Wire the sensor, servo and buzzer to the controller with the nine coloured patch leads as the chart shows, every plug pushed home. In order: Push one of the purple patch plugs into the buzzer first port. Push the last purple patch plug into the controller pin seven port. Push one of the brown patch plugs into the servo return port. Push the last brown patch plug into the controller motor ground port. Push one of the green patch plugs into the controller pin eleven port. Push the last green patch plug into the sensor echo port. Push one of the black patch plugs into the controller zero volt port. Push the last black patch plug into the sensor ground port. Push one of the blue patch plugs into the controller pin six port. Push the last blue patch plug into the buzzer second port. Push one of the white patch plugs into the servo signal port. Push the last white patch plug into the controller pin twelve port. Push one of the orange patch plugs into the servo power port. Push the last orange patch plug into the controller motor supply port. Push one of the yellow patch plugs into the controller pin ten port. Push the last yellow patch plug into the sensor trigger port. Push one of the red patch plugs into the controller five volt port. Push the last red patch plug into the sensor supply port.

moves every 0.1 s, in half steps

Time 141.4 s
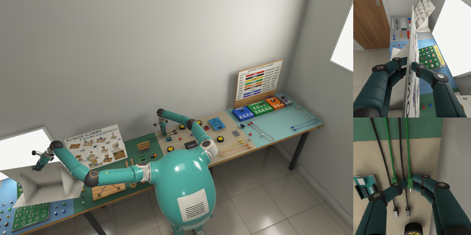C540 R444864627500600500466500594010t500482646i512509647m488509647e507811588 L258769473421560489486500599000t500505644i512489645m488493645e360760438

Rt500523490i500484492m500483492
Rt500534481i500476486m500475486
R501498501t500534480i500476486m500475485e504492502
R500478503e504480504
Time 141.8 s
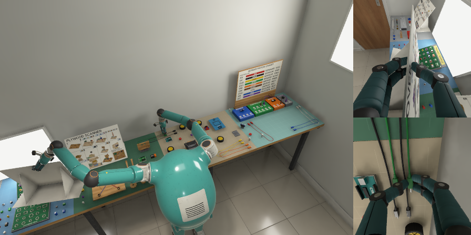C540 R444864627500600499466501594006t500485645i512507646m488507646e508811588 L258769473421560489486500599000t500505644i512489645m488493645e360759438

R500450503
R500422500
R500398500
R501388499503498500500
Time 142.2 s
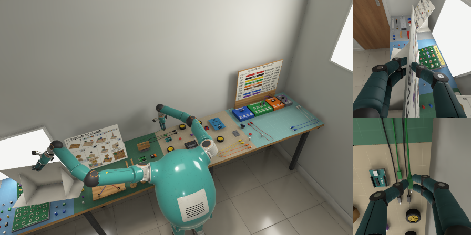C540 R444849627500600500466500594005t500485645i512507646m488508646e507802589 L258769473421560489486500599000t500505644i512489645m488493645e360760438

R501382499506496503500
R501378499512494508500
R503376497522488515500
R504378496534478523500e563452510
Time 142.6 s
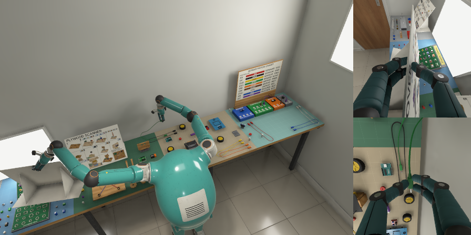C540 R444826627495600507463491592005t500485645i512507646m488508646e511790590 L258769473421560489486500599000t500505644i512489645m488493645e360760438

R504380496547472528500
R506380495557466530500
R506382495567462529500
R504386496572460526500
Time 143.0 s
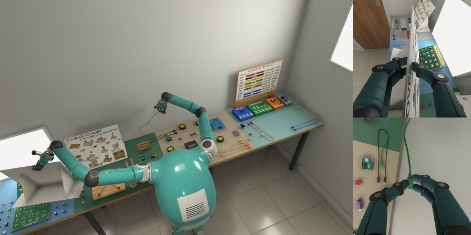C540 R445795627467583545449444565005t500485645i512508646m488508646e528784592 L258769473421561489486500599000t500505644i512489645m488493645e360760438

R503390494575460521500
R503392494581462515500
R503392497582466510500e563492492
R503388497583472503500e553486490
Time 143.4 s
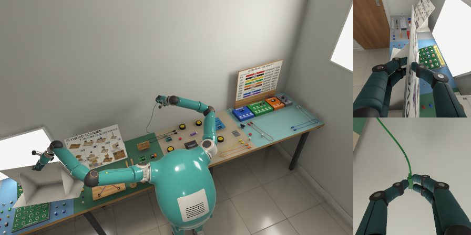C540 R444771627443543570446416506005t500485645i512508646m488508646e543782591 L258769473421561489486500599000t500505644i512489645m488493645e360760438

R503384494584476497500
R503384494576482488500
R506384495566488481500
R512384495557492473500
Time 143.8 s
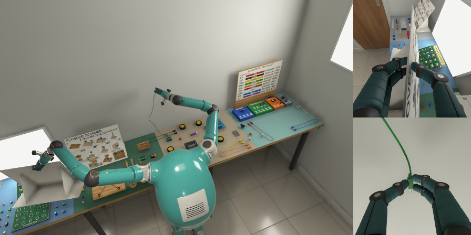C540 R445744626434506575441434454005t500485645i512508646m488508646e549777588 L258769473421560489486500599000t500505644i512489645m488493645e360760438

R521388497544496468500e511436476
R530392497533498465500
R537398499523498463500
R541410501517498465500
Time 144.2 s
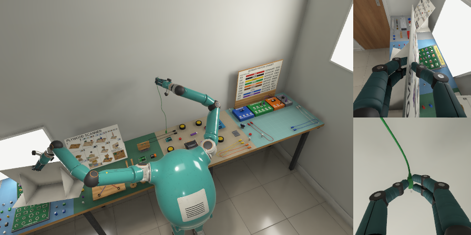C540 R450723625433503574431462439005t500485645i512508646m488508646e550762583 L258769473421560489486500599000t500505644i512489645m488493645e360760438

R548412500517498468500 Lt500476486m500530480
R554416500514496471500
R561422502513496472500
R568432503511498474500
